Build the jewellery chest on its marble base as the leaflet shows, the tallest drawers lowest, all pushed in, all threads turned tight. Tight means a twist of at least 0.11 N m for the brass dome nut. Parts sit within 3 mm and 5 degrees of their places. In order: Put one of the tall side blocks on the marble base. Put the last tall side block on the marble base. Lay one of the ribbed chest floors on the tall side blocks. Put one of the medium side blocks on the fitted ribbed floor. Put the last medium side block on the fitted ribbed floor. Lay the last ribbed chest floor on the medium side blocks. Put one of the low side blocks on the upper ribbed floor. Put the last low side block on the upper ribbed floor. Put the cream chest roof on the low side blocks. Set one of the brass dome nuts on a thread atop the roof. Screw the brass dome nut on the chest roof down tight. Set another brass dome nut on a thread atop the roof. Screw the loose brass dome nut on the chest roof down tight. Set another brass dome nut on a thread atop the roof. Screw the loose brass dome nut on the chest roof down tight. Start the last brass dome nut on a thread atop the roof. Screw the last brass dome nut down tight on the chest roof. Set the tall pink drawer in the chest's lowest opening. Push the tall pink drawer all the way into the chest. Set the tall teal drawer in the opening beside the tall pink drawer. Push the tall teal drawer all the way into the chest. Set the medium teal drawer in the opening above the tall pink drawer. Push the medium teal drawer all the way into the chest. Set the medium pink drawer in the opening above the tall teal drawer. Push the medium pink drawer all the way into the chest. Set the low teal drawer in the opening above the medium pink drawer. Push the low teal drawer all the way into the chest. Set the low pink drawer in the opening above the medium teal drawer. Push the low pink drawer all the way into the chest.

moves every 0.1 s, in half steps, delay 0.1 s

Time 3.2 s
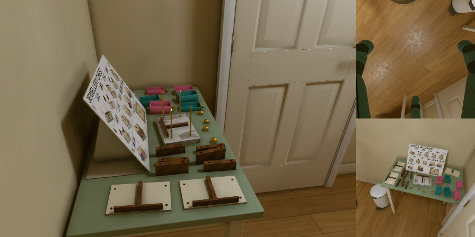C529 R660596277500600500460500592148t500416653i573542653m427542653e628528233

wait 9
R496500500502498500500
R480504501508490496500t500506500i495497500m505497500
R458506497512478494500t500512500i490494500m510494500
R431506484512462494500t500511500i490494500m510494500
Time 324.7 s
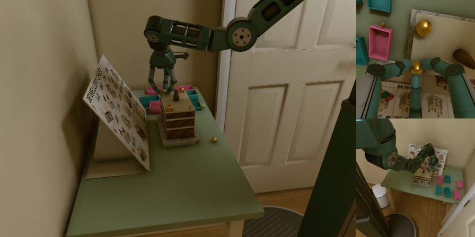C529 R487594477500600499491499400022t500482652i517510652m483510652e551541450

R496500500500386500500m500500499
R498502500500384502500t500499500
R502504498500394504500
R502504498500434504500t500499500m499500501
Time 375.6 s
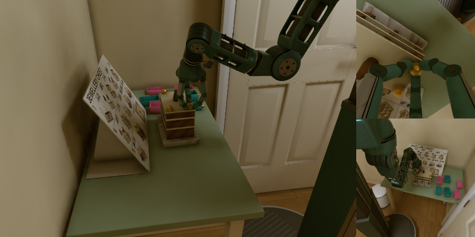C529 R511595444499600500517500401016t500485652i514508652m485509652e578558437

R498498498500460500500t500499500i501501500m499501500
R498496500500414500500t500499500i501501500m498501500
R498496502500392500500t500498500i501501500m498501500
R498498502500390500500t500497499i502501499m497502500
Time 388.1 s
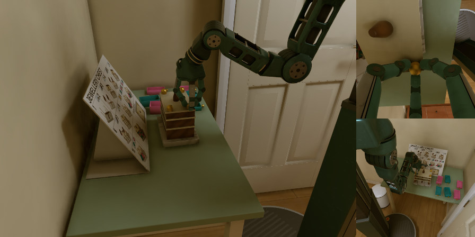C529 R511595444501600499585499447020t500481653i515509653m483510653e587561440

R498500500500610500500t500510496i487493493m514492493
R500500498502602500500t500511495i485491491m516491491
R500500498502566500500t500507497i490494494m511494494
R500498500500518498500t500499499i498499497m502499498
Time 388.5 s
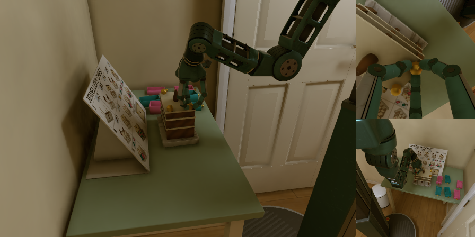C529 R511595444499600499523500403016t500484652i514508653m485509652e578558437

R498496500500458498500t500495500i504502499m497502500
R498496500500412500500t500494501i505503500m496502500
R498496502500394500500t500495501m496502500
R500498502500390500500t500498500
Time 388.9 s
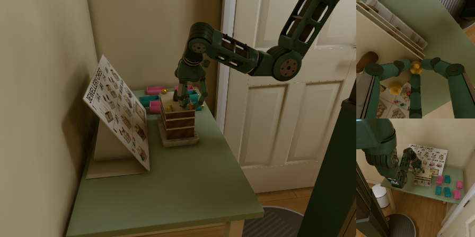C529 R511595444500600500543500410024t500480652i518510652m483510652e580558437

R502502500500390500500m499500500
R504504500500398502500t500501500
R502502500500436502500
hold
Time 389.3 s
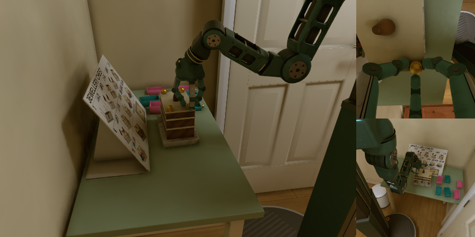C529 R511595444500600500594500467028t500478652i519511653m481511652e589561440

Ri499500500
R502500500500500500500
hold
hold
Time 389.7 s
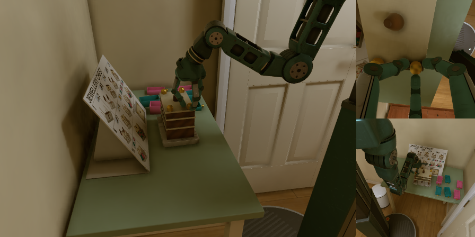C529 R511595444500600500597500477027t500478652i519511652m481511652e590561441

R500502500t500499500
R500504500t500502500i498499500m502499500
R500504500500502498500t500505500i496497500m504498500
hold
Rt500505500i496497500m504498500
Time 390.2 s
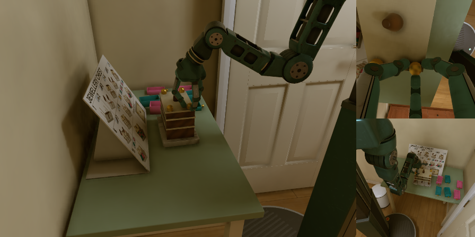C529 R511595444500600500597500476023t500480652i517510652m482510652e589561441

Rt500500501i495497500m504498500
Rt500503498i495497498m504498498
Rt500511494i487492492m513493492
Rt500518490i479488485m521488486
Rt500519490i477487484m523487485
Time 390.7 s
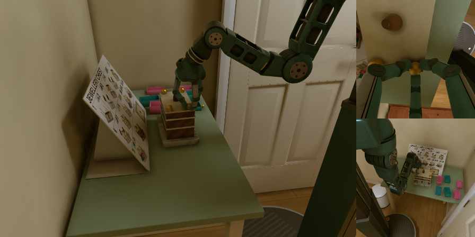C529 R511595444501600500597499476017t500483652i514508652m485509652e589561441

Ri478487485
R500498498498506502500
R500498498498534500500t500517491
R498498500500564500500
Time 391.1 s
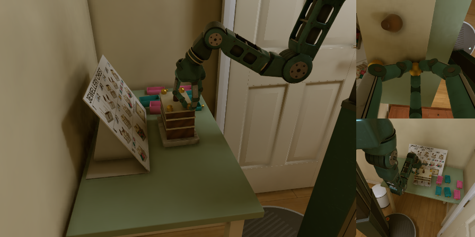C529 R511595444500600500597500475015t500485651i513508651m485508652e590561441

R498498500500578500500
R498498498500582500500
R498498500500582500500
R498498500500582500500
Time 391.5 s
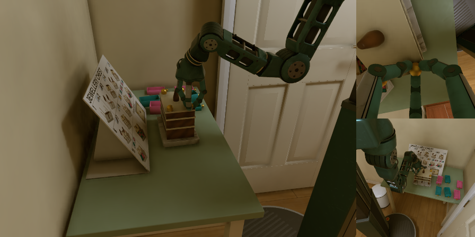C529 R511595444500600499572499430015t500485651i513507651m485508652e585560439

R498498498500582500500
R498500498502578500500
R498500498500550500500
hold
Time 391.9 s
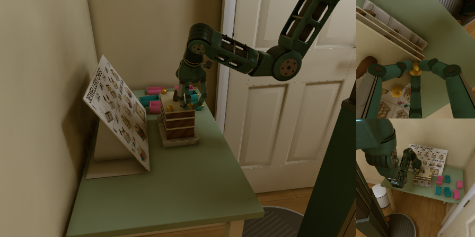C529 R511595444500600500521500402015t500485651i513507651m485508652e577557436

hold
hold
R498498500t500509496i489494494m512493494
R498496500500494500500t500501500i499500500m501500500
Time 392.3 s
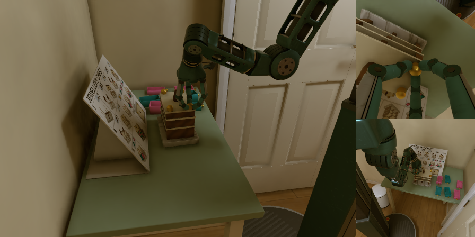C529 R511595444500600500513500401015t500485651i513507651m485508652e576557436

R496494500500456500500t500499500i501500500m499500500
R496494500500414500500t500499500i501500500m499501500
R498494502500394500500t500499499i500500499m498501499
R500496502500390500500t500498499i500500499m497501500
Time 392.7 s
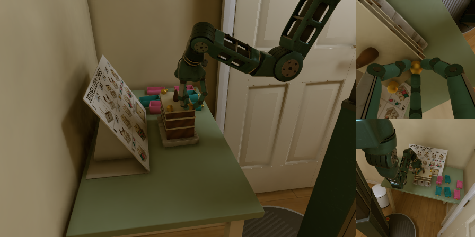C529 R511595444500600500552499414020t500482652i517510653m484509652e580558437

R502500500500390500500
R502504500500398502500i500500499m499500500
R502506500500436502500
Rt500500501i498499500m501499500
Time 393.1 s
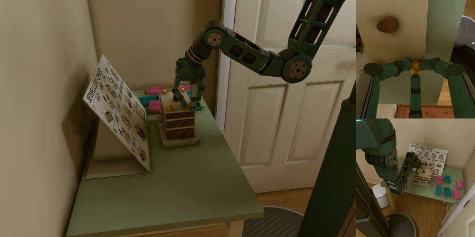C529 R511595444500600500596500472023t500481651i517510652m482510652e588561440

R502504500t500502501i497498501m503498501
Rt500503501
Rt500504500i501501500m504498500
Rt500501500i499499500m501499500
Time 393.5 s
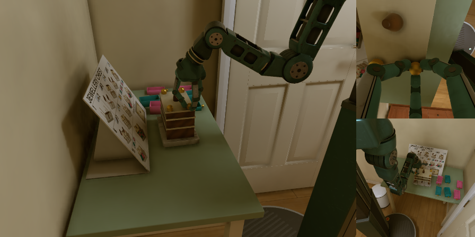C529 R511595444500600500597500476019t500482653i515509653m484509653e590561441

Rt500507497i490494495m510494495
Rt500512494i482490490m517490490
Rt500513493i482490489m518490489
Ri483490490
hold
R500498500500506500500
R498498500500534500500
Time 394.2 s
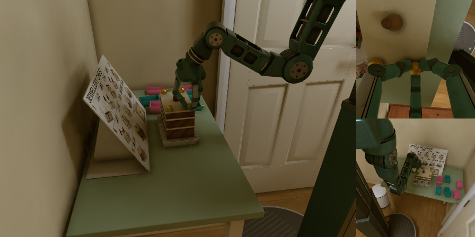C529 R511595444500600500597500476016t500484652i514508652m486508652e590561441

R498498500500564500500
R498498500500578500500t500512494m518490490
R500498500500582500500i482490489m518490489
R500498500500582500500t500514493i480489488m519489488
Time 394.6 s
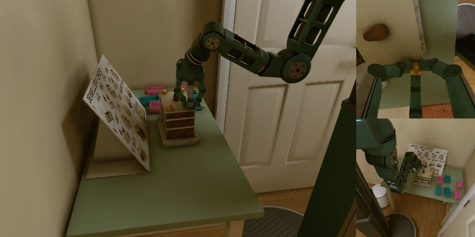C529 R511595444500600500581499441015t500484651i514508652m486508652e587561439

R500498500500582500500t500516491i478488486m521488486
R500500500500582500500t500517491i477487485m523487485
R500500498500576500500m523487485
R500500498500550500500
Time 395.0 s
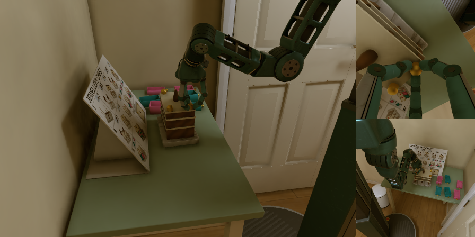C529 R511595444500600499534500406015t500485651i514508652m486508652e579558437

hold
hold
hold
R500498500t500509496i488493494m512493494
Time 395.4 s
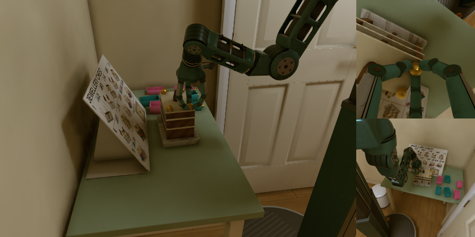C529 R511595444500600500513500401015t500484651i513508652m486508652e576557436

R500496500500494500500t500499500i499500500m501500500
R498494500500456500500i501500500m499500500
R498494500500414500500t500499500i501501500m499501500
R498494502500396500500t500499499i501500499m498501499
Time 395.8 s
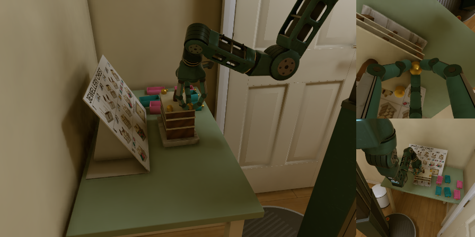C529 R511595444500600499526500403019t500482652i516509653m485509653e578558437

R500498502500392500500t500498500i500500499
R502502500500390500500t500498500i500500499m498501500
R502504500500398502500i500500499
R502504500500436502500
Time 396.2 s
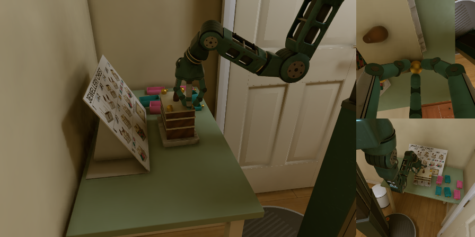C529 R511595444501600500587499450022t500481652i517510652m483510652e587561440

R502504500t500501501i498499501m501499501
Rt500503501i497498501m503498501
Rt500504500m504498500
Rt500505500i499500500m505497500
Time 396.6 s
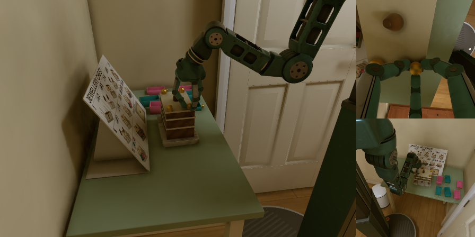C529 R511595444500600500597500477021t500481653i516509653m483510653e589561441

Rt500504499i495497498m505497498
Rt500510495i486492492m514492492
Rt500514492i481489488m518490488
Ri482490489
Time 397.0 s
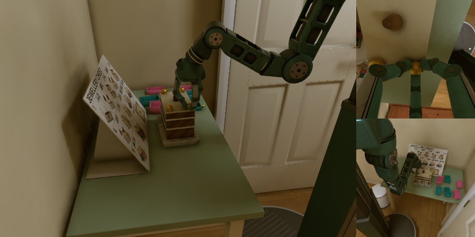C529 R511595444500600500597500476017t500484653i515509653m485508653e589561441

Rm517490490
Ri483490491
R500498500500506500500
R498498500500534500500
R498498500500564500500
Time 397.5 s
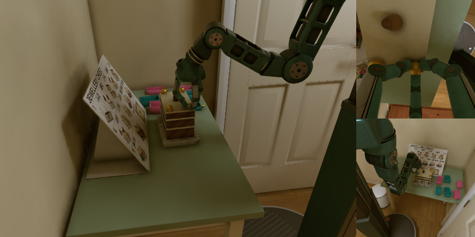C529 R511595444500600500597500475015t500484652i514508652m486508652e589561441

R498498500500580500500t500514492i481489488m519489488
R498498502500582500500t500517491i479488486m521488486
R500498502500582500500t500518490i477487484m523487484
R500498502500584500500i477487485
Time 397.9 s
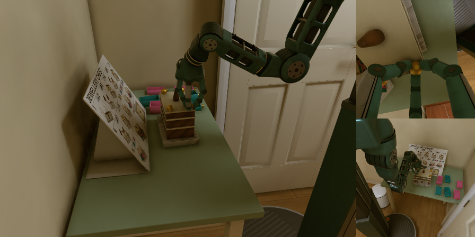C529 R511595444500600499572499430015t500484652i514508652m486508652e585560439

R502500500500584500500t500517491
R502500498502578500500
R500500498502550500500
R500500498
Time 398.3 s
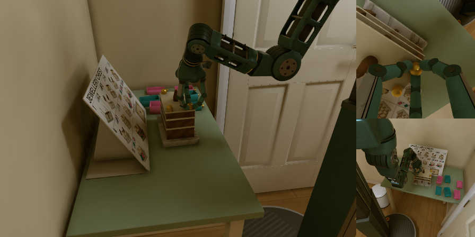C529 R511595444500600500521500402015t500485651i514508652m486508652e577557436

hold
hold
R500498498t500509496i488493494m513493494
R500496498500496500500t500499500i499500500m501500500
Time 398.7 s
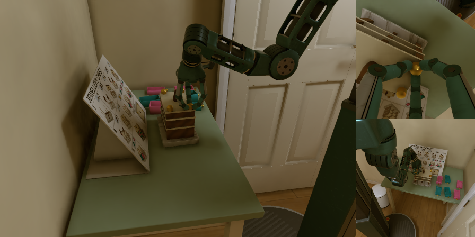C529 R511595444500600500513500401015t500485651i514508652m486508652e576557436

R500494500498458500500i501500500m499500500
R500494500498414500500t500499499i501501499m499501499
R498494502500394500500t500499499i501500499m499501499
R498498502500392502500t500498499i501501499m498501499
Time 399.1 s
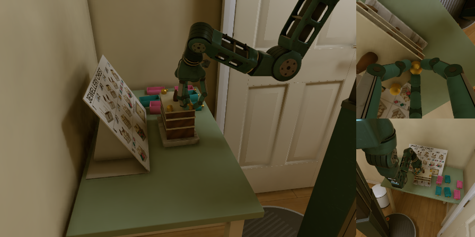C529 R511595444501600499543499410020t500482652i516510653m484509652e580558437

R502502500500392502500t500497500i502501500m497502500
R504504500500398502500t500498500m498501500
R502504500500436502500
R500504500500476500500t500501501i498499500m501499501
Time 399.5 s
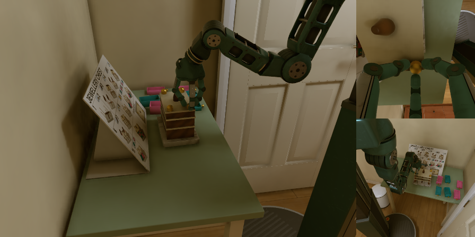C529 R511595444501600500594499466025t500480651i518510652m482510652e589561440

Rt500503501i496498500m503498501
hold
R502500500t500504500i496498500m505497500
Rt500505500i500500499m505497500
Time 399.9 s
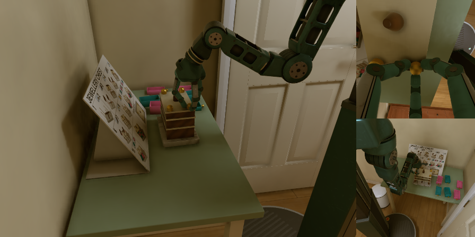C529 R511595444501600500597499477020t500482652i516509653m484509653e589561441

Rt500503499i496498498m505497498
Rt500509495i487493493m513493492
Rt500514492i480489489m519489487
Rt500513493i483490490m517490489
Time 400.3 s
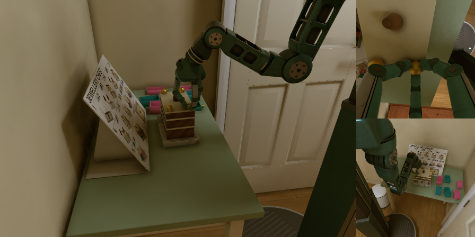C529 R511595444501600500597499476016t500484652i515508652m486508653e589561441

Ri484491491
R500498500500504500500
R500498500500520500500
R500500500500538500500
R500500500500548500500t500513493i483490490m518490489
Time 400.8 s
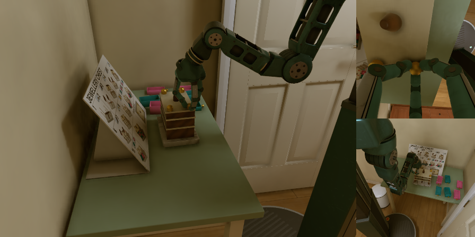C529 R511595444501600500596499471016t500484652i514508652m486508652e589561441

R500500500500548500500t500515492i481489488m519489487
R500500502500532500500t500517491i479487487m521488486
Rt500518490i478487485m522487485
Ri478486485
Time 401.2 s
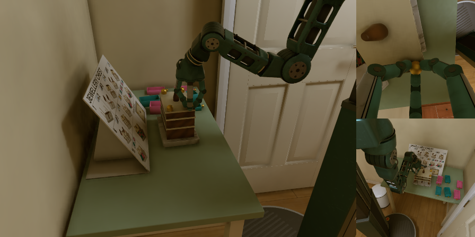C529 R511595444500600499583500444015t500484652i514508652m487507652e587561439

hold
R502498502500504500500
R500498502500520500500
R500498502500540500500
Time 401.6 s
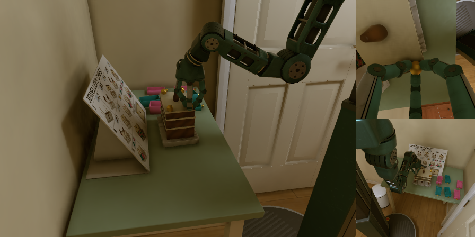C529 R511595444500600499582500443015t500484652i514508652m487507652e587561439

R502498502500550500500
R502498500500548500500
R502498500500530500500
hold
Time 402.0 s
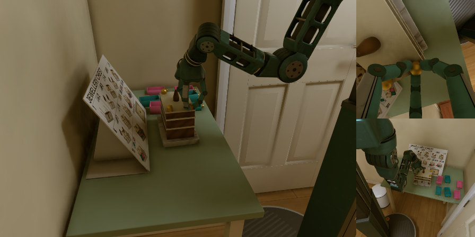C529 R511595444500600499564499423015t500485651i514508652m487508652e583560438

hold
R502498500500522500500
R502498500500542500500
R502498500502552500500
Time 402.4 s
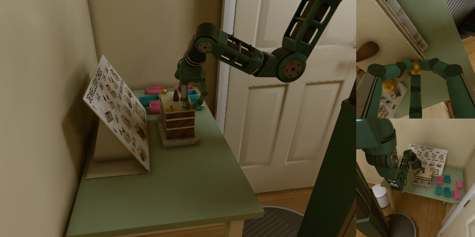C529 R511595444500600499552499415015t500485651i514508652m487508652e582559438

R502498500502550500500i478486486
R502498500500532500500i478486486
Ri478486486
Ri478486486
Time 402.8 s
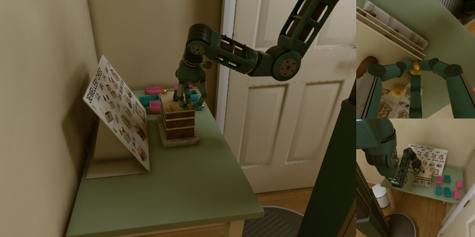C529 R511595444499600500524500403015t500485651i514508652m487508652e578558437

Ri478486486
Rt500513494i483489490m517490490
Rt500505498i494496497m506497497
R502496500500496500500t500499500i501500500m499500500
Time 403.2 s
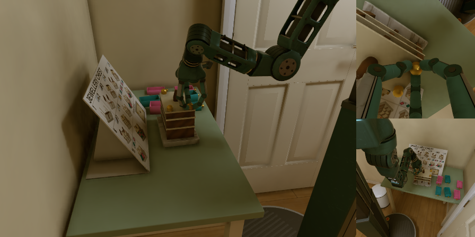C529 R511595444500600500524500403015t500485651i514508652m487508652e578558437

R500494500500462500500t500499500
R500494500500424500500t500498500i501501500m499501500
R500494502500404500500t500498499i501501499m499501499
R500496502500400500500t500498499i501501499m498501499
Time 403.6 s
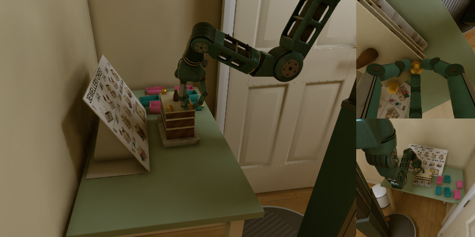C529 R511595444500600499542500409020t500482652i517510652m485509652e581559437

R500500500500400500500
R502504500500408500500
R502504500500442502500t500499501m498501501
R502504500t500500501i499500501m501500501
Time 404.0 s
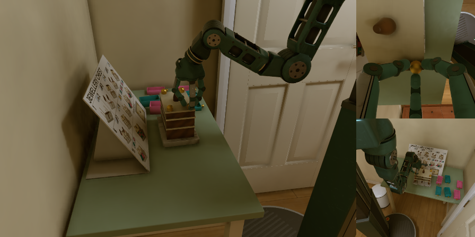C529 R511594444501600500592499460023t500480651i518510652m483510652e588561440

Rt500502501i497499501m503498501
Rt500504501
Rt500504500i496498500m505497500
Rt500501500i495497500m501499500
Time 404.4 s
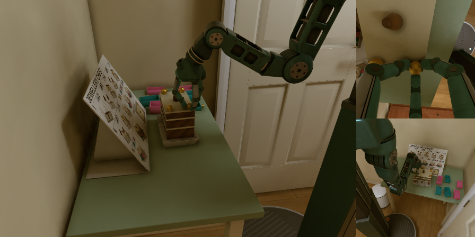C529 R511595444500600500597500476021t500481652i517510653m484509653e590561441

Rt500502499i499499499m502499499
Rt500509496i491495495m511494494
Rt500516492i483490489m519489488
Rt500515493m518489489
hold
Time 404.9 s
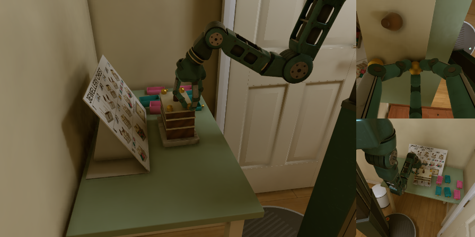C529 R511595444500600500597500476016t500484652i514508652m486508652e590561441

R500498500500504500500m517490490
R498498500500520500500
R498498502500538500500i483490490m518489489
R500500502500548500500t500516492i481489488m520488487
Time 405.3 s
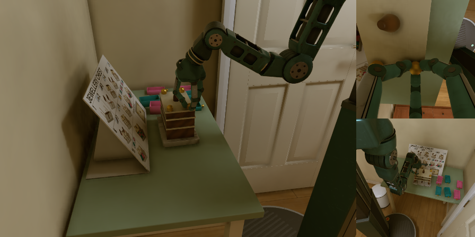C529 R511595444500600500594500467015t500484652i514508652m486508652e589561441

R500500500500548500500t500518491i478487486m523487485
R502500500500530500500t500518490i477487485m524486484
R502498500500512500500
Rt500517491
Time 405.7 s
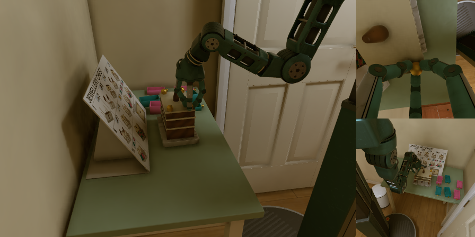C529 R511595444500600500583500444015t500485652i514508652m486508652e587561439

hold
Rt500513494i482490490m519489489
Rt500505498i494496497m507496497
Rt500499500i501500500m499500500
Rt500499500
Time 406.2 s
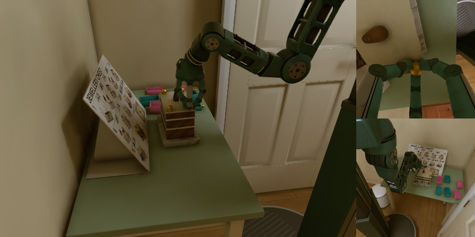C529 R511595444500600500582500443016t500484652i515508652m485508653e587561439

Rt500499499i501501499m499501499
Rt500498499i502501499m498501499
Rt500497500i503502500m497502500
Rt500497500
R500500500m498501500
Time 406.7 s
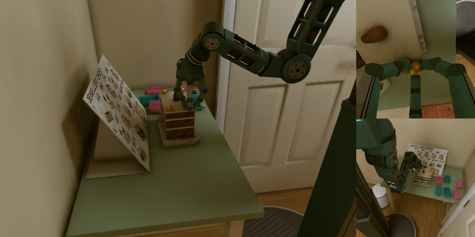C529 R511595444500600500582500443024t500480652i518510652m482510652e587561439

Rt500498500
R500496500t500501500i499499500m501499500
R500478500t500504499i495497498m506496498
R500456502t500501500i499499500m501499500
R494434510498506500500t500504499i494497498m506497498
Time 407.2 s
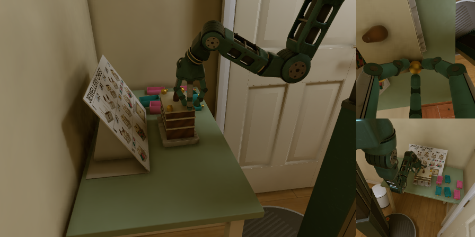C529 R511593444500600500582500443023t500480652i517510652m483510652e587561439

R487422522496512502500t500499501i502501501m498501501
R474436545492524508500
R464462571488536512500
R459492587486542514500
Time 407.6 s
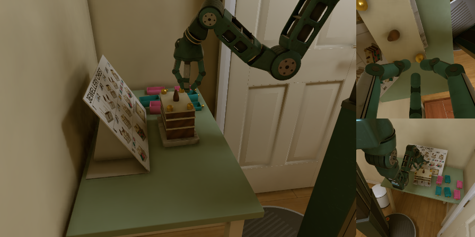C529 R508579449497600497576500435021t500481652i516509652m484509652e579558441

R459514591485544516500
R461528589487544518500
R461532587489544518500
R461536585493542518500
